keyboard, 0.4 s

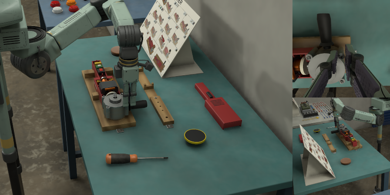R -37 870 1305, 0 100 0, 25 0 -97, 15. Base. Camera 974, 2 55 83, 100 -3 0

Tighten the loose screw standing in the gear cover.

> a3 f2 w4 q45
